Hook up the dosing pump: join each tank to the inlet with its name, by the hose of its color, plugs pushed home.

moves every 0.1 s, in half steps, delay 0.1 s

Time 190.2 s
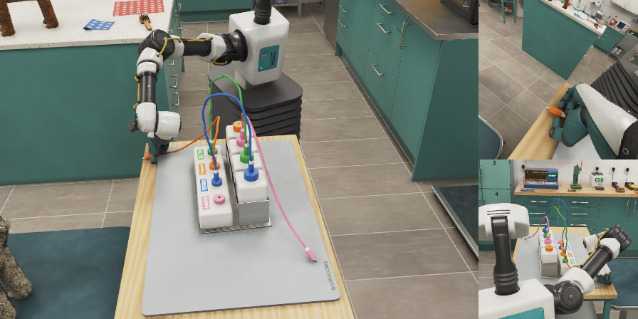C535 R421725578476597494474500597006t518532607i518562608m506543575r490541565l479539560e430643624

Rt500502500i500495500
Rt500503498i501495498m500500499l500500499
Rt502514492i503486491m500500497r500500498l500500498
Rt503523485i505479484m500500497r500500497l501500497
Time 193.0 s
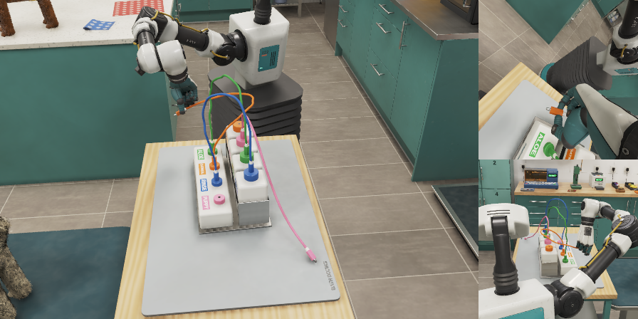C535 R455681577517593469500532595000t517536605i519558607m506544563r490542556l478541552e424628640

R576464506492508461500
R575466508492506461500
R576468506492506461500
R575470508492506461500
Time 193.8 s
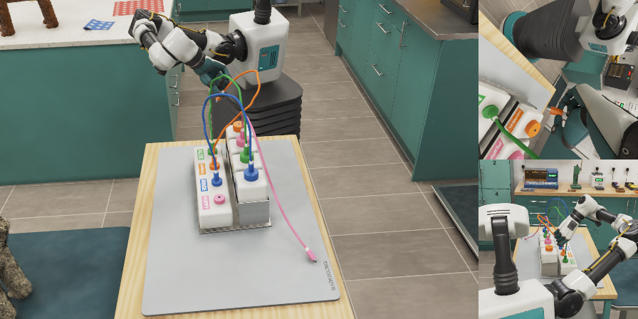C535 R488668578558569456528534590000t517536605i519558607m506544563r490542556l478541552e419631644

R576472509492504461500
R573474509493506463500
R568476509493506466500
R553482508493504471500
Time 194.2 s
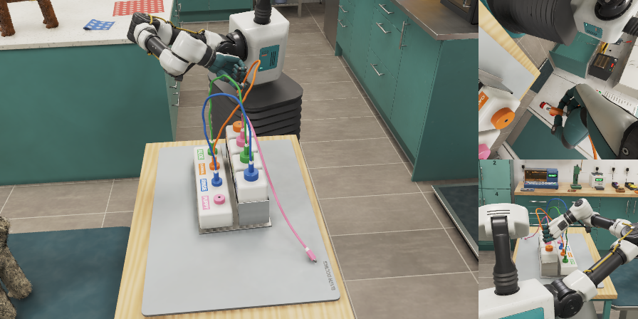C535 R504662580572550451540529587000t517536605i519558607m506544563r490542556l478541552e417634644

R541486506494504478500
R522490504
R508494503499500496500
hold
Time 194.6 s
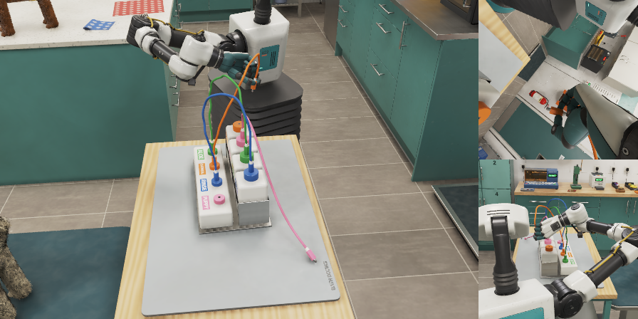C535 R512658580577537447546525585000t517536605i519558607m506544563r490542556l478541552e416636644

hold
hold
hold
R501498501
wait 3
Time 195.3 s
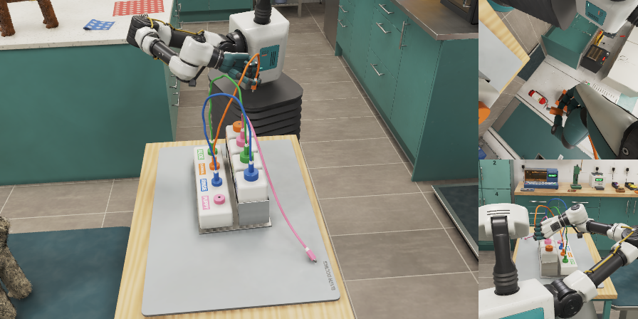C535 R512659580577536448546525585000t517536605i519558607m506544563r490542556l478541552e416636644

B501502498
B502506494
B505513487
B508520479
B512527471
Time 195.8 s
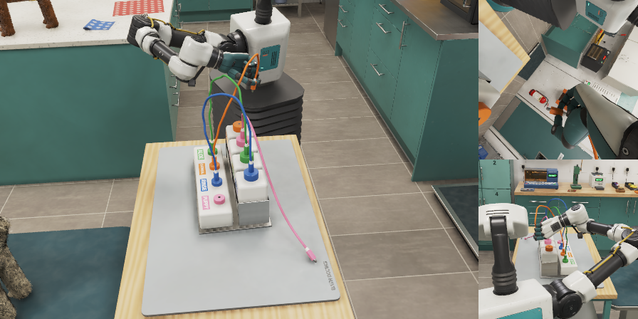C535 R512659580576536446548525584000t517536605i519558607m506544563r490542556l478541552e417636646

B514533465
B517540459
B520545453
B522549448
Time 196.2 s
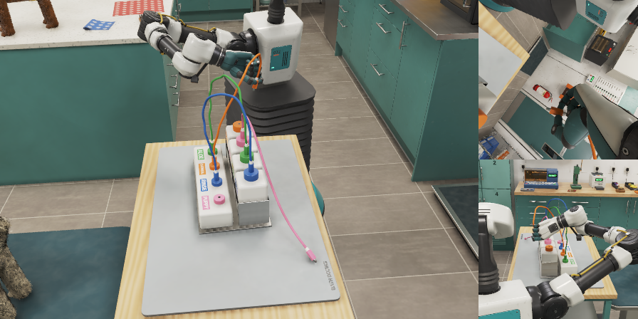C535 R513659582570536439556525579000t517536605i519558607m506544563r490542556l478541552e426636657

B524553444
B526557440
B527560436
B528562434
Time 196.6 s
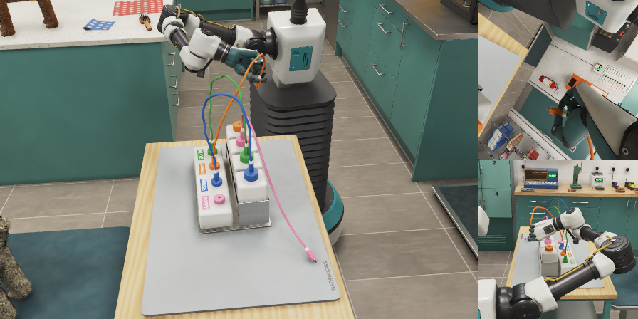C535 R515659584559536428569525568000t517536605i519558607m506544563r490542556l478541552e442636672

B530564431
B531564431
B531565431
B530566430
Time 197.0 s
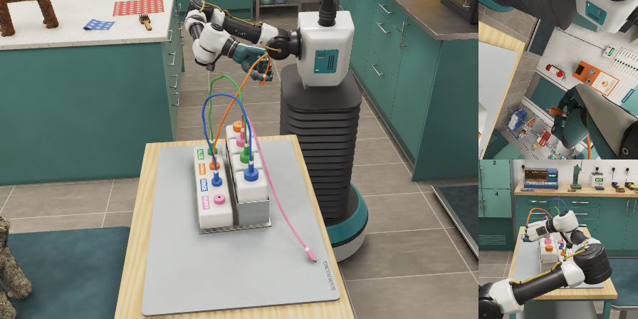C535 R519658586543536417581525553000t517536605i519558607m506544563r490542556l478541552e464636687

B529564432
B529562433
B527559437
B526556440
